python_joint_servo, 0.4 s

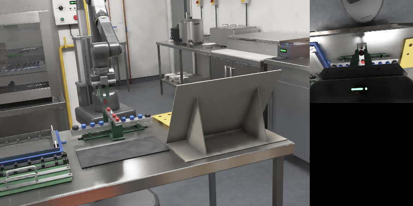R joints 9 11 116 0 52 2, 342 -112 130, 1 0 -100, 19 98 0, 14. Torso joints 470. Base. Camera 1858 -686 524, -85 47 -26, 50 86 -8
arm.servo_j([0.158, 0.200, 2.022, -0.002, 0.904, 0.032])
arm.gripper.move(0.014)
torso.move(0.470)
base.move(0.000, 0.000, 0.000)

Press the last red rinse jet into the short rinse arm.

arm.servo_j([0.156, 0.244, 2.075, -0.001, 0.776, 0.034])
arm.gripper.move(0.000)
